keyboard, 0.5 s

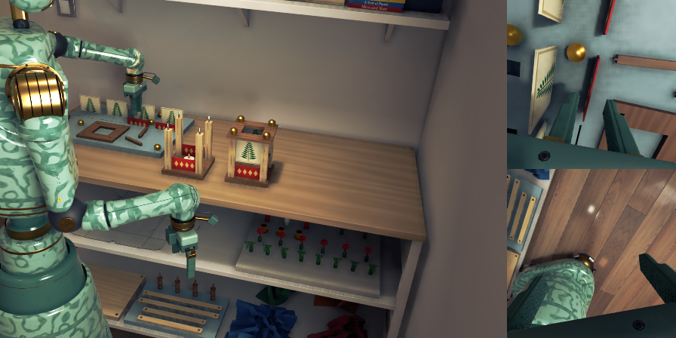R -146 904 1128, 0 100 0, 46 0 -89, 110. L -425 758 1884, 1 100 0, -24 1 -97, 30. Base. Camera 1625, 3 47 88, 100 -6 0

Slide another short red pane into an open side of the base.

L> a3 f15 w2
